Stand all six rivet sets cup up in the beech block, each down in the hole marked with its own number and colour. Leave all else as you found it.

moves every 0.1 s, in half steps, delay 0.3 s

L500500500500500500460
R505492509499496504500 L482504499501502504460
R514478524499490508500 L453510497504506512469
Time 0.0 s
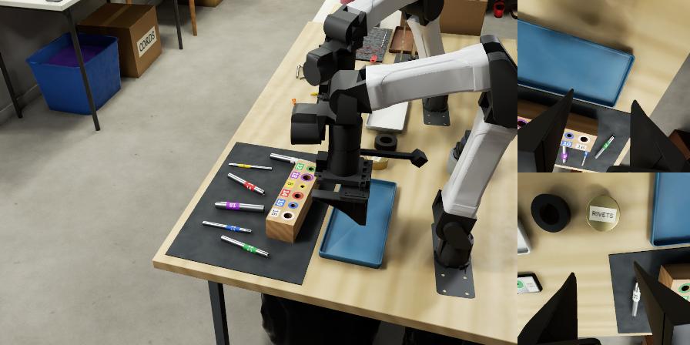C537 R553674523502600502481502402075 L544672444501600500480501402075

R530456548497482519500 L411514498509514519500
R543434568496472529500 L372518498513520528500
R556420584493466535500 L347526496513522534500
R559416590494466539500 L345532492512522537500
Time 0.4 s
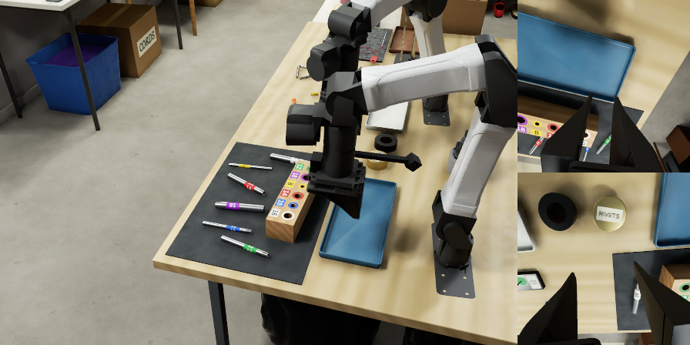C537 R556671527497600501487500401075 L536673444495600503475502403028

R567420591496464541500 L351536493510522535500
R565424591496464541500 L366536497509520531500
R559430582496466539500 L400538497508516523500
R553438569497470535500 L443540497504510514500
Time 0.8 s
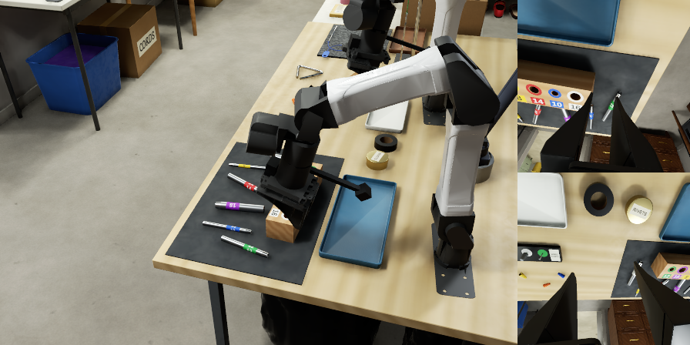C537 R567654544471595492511496401075 L506679443472595513460501408028

R541452556500476528500 L475532498
R529470540501484518500 L492520499500502502500
R518486524502492510500
R510496513503498504500
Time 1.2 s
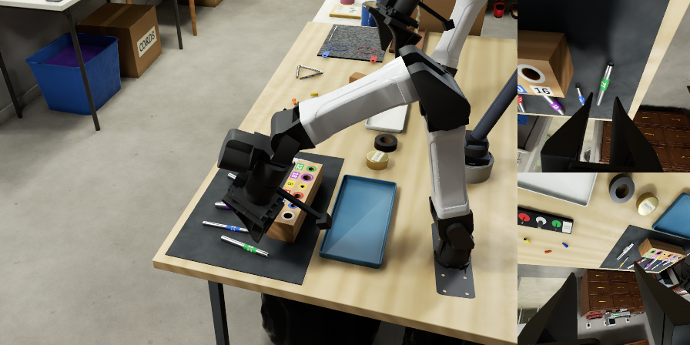C537 R577640558450585481533498406075 L493686442463591519453499412028

hold
hold
L502508500
L500518500
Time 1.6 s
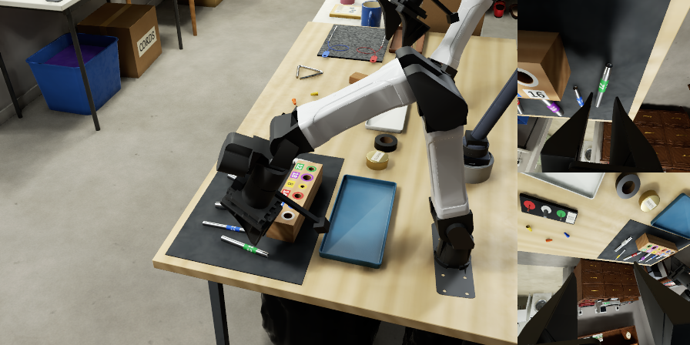C537 R579638560447582479536500407075 L492686442462591519453499412028

L500530500502500500500
L500540498
L500542500
L500538500
L500532500502498500500
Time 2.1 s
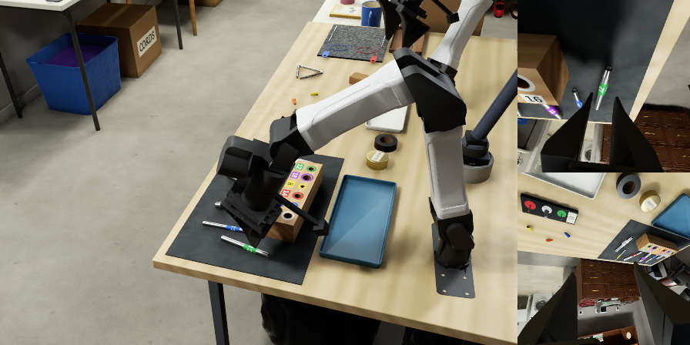C537 R579638560447582479536500407075 L492690442462591519453499412028

L502522502
hold
L502510500502500500472
hold
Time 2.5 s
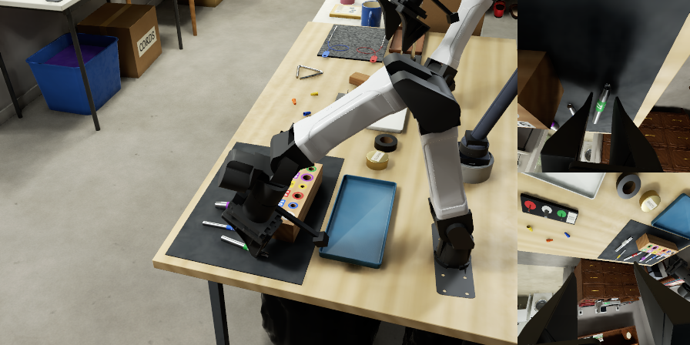C537 R579638560447582479536500407075 L492696442462591519454499411028

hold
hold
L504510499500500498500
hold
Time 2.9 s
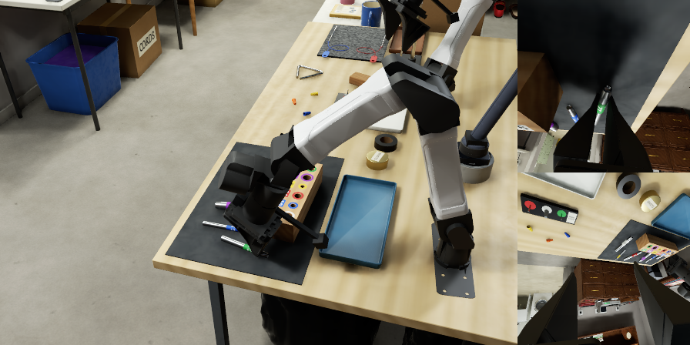C537 R579638560447582479536500407075 L492696442462590520454500411011

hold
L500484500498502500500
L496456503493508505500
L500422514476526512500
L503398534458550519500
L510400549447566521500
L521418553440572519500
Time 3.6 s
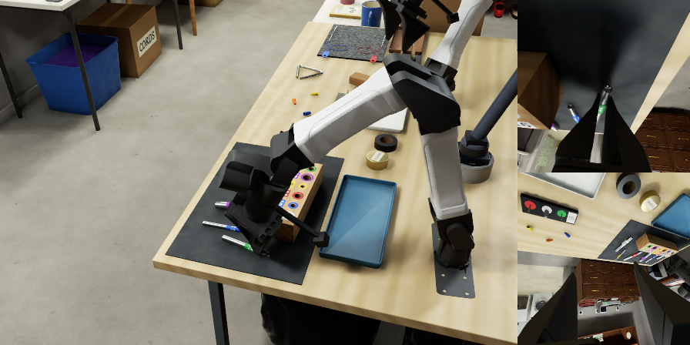C537 R579638560447582479536500407075 L493693443463591517450496413011

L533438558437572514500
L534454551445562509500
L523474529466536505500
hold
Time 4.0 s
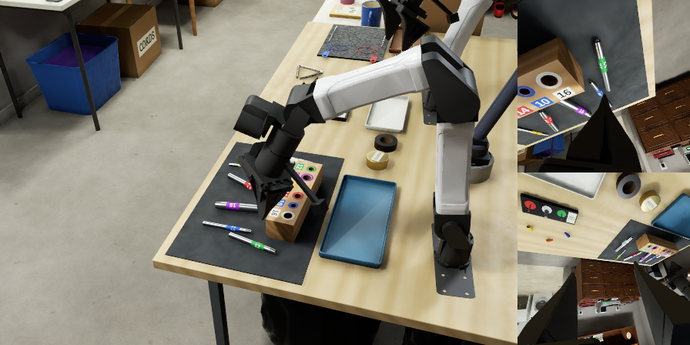C537 R579638560447582479536500407075 L496675453456590502421462451000

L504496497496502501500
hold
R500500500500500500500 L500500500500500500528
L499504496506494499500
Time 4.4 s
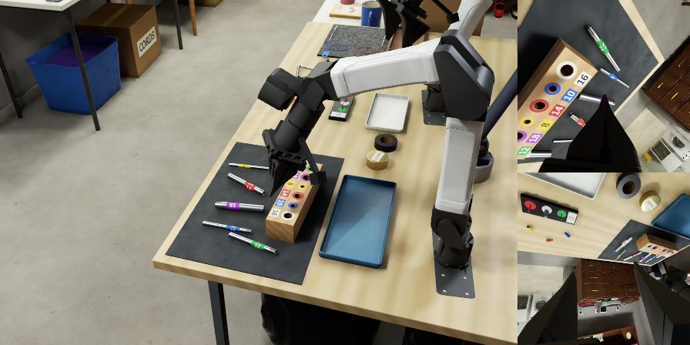C537 R579638560447582479536500407075 L499671458453588495415453478000

L498510488514484498500
L495518479527468494500
L492526465543450489500
L489532457552438486500
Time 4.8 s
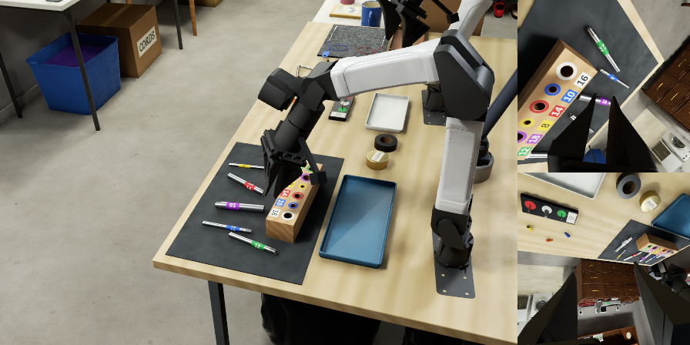C537 R579638560447582479536500407075 L499672458453588495415454475028

L489534457556434485500
L488532463552440486500
L489532471545448489500
L491534479531462491500
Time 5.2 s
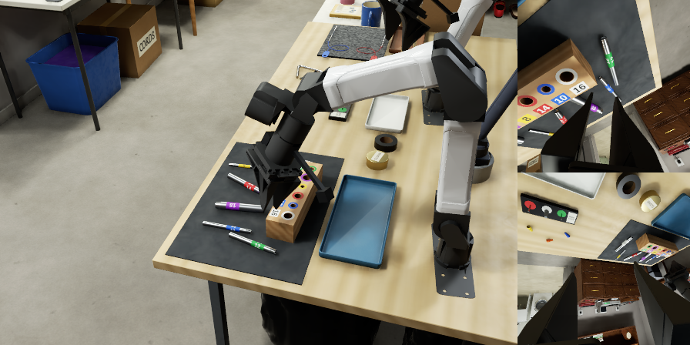C537 R579638560447582479536500407075 L498677451460591507429473435028

L494534489517480495500
L499528496
L502518500
hold
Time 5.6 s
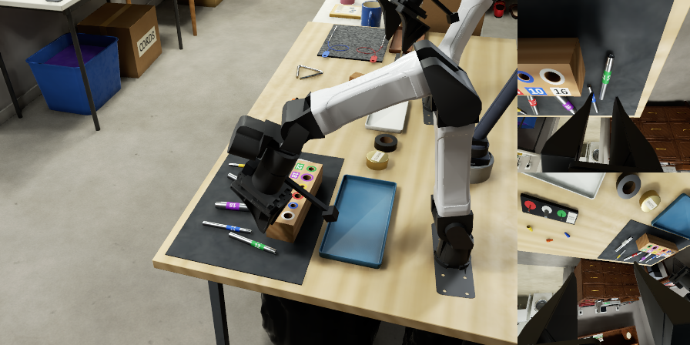C537 R579638560447582479536500407075 L496683445462591519452498412028

hold
hold
L498520500
L498536500
L500546500
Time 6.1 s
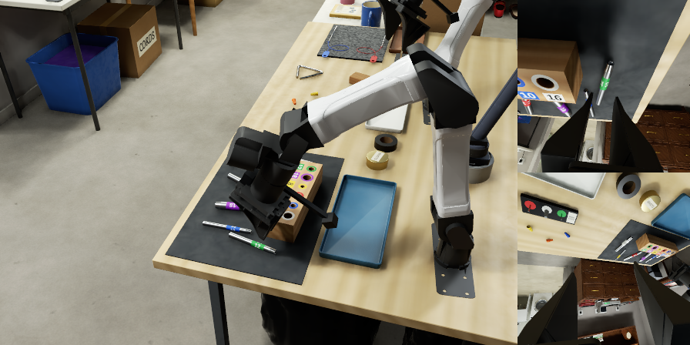C537 R579638560447582479536500407075 L496685445462591520453499412028

L502546500
L500542498
L500534498
L500522500
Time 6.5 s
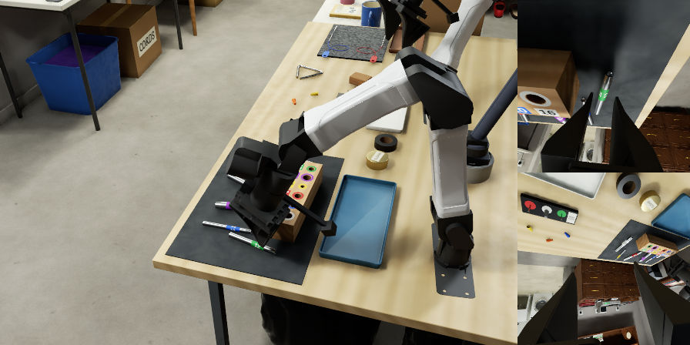C537 R579638560447582479536500407075 L496693445463591520453500412028

L500512500
L500510498500500498472
hold
hold
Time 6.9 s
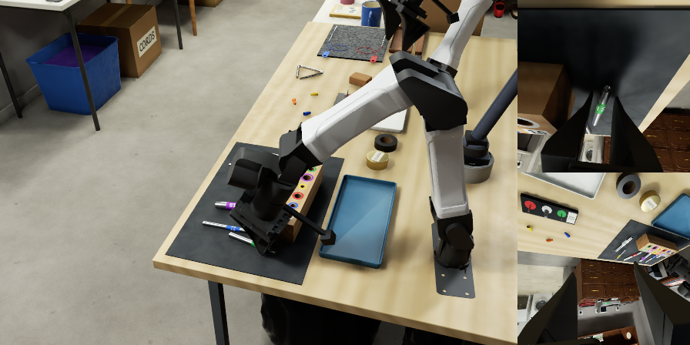C537 R579638560447582479536500407075 L496696445462591520453500412028

hold
L502512500
hold
L502512498
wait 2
L498486500498502502500
L494458503493506505500
L491422509476524514500
L489396518455546523500
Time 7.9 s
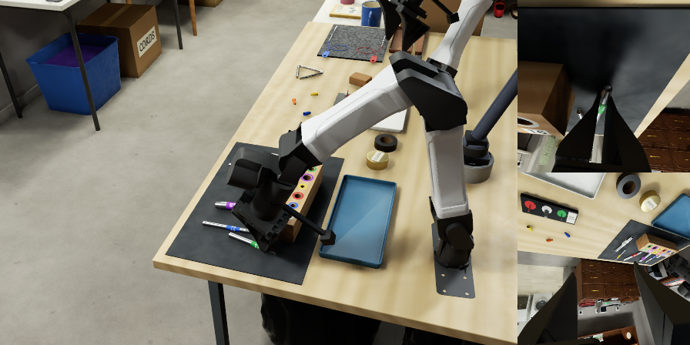C537 R579638560447582479536500407075 L496696445462591520453499412011

L493394531444562527500
L503410542437568524500
L516428552434570516500
L527436558433572512500
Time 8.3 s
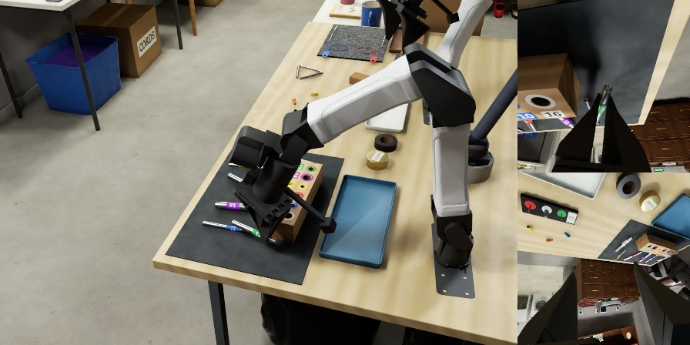C537 R579638560447582479536500407075 L496683447459591508436478427011

L534440563435572510500
L537444567435572510500
L538448573435574510500
L536450573435574512500
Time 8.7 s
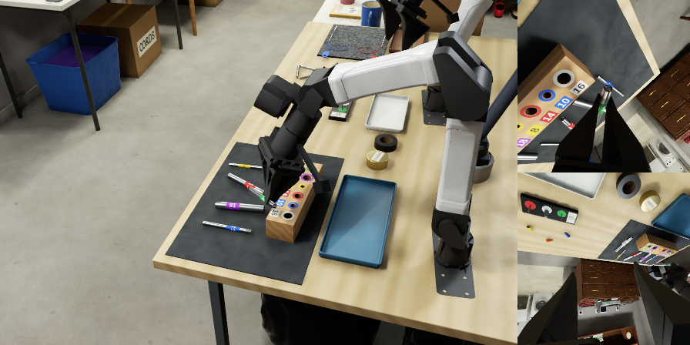C537 R579638560447582479536500407075 L500671458451587491415450482011

L536448575433572512500
L537444579431570515500
L537444579433566514500
L536448575435562514500
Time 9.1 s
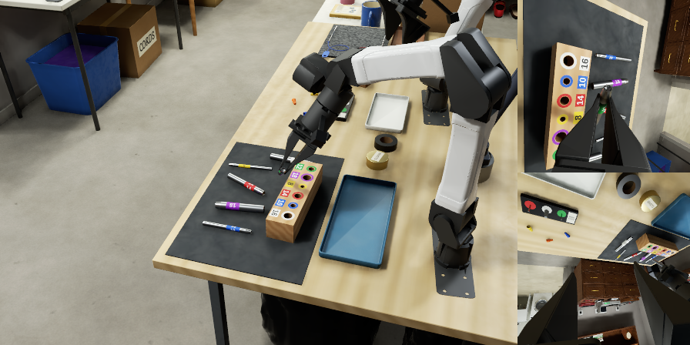C537 R579638560447582479536500407075 L508662473439577482426453548011

L533466566443550511500
L527484555453540509500
L516504538469526509500
L507512519485514506500
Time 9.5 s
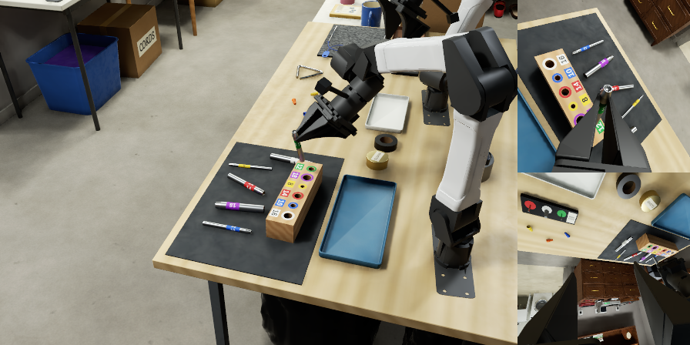C537 R579638560447582479536500407075 L516653489425564482461480590011

L501510508
hold
L498496502499500504500
hold
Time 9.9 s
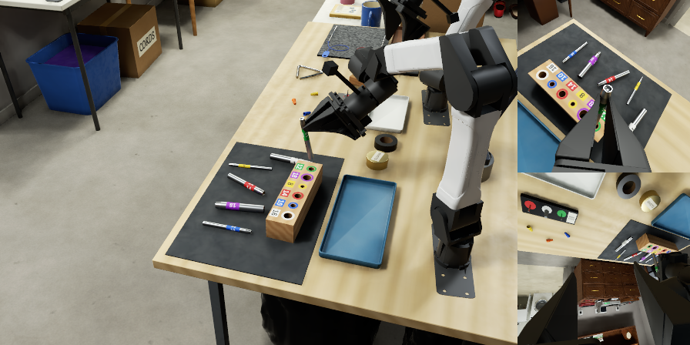C537 R579638560447582479536500407075 L519655495421559483476497597011

hold
hold
L500502502501498506500
L501510504503498506500
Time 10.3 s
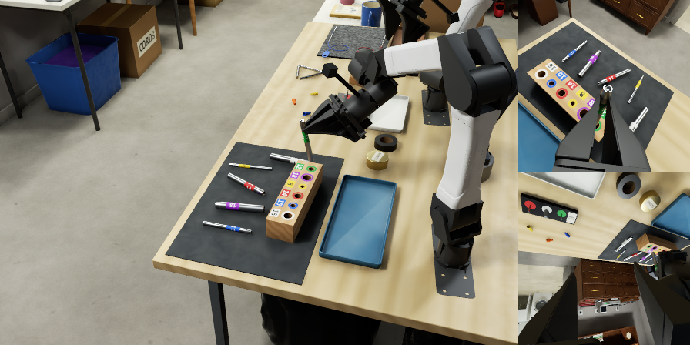C537 R579638560447582479536500407075 L519656495421559483476497597011

L501516504503496506500
L501516504
L503516504
L505516503503498504500
L504516501500498500500
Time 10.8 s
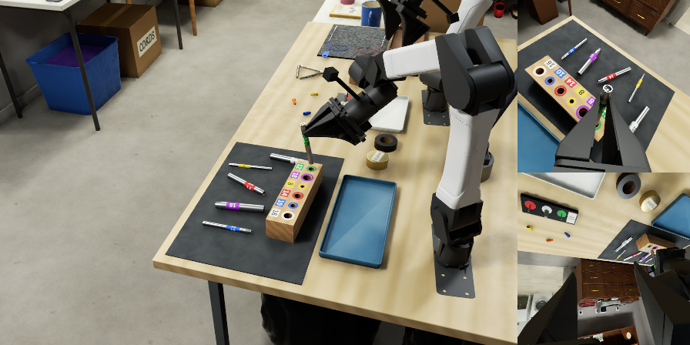C537 R579638560447582479536500407075 L519659495421559482475496597011

L502514500500500498500
L495508495498498498500
L493508493494498501500
L503510495494498511500
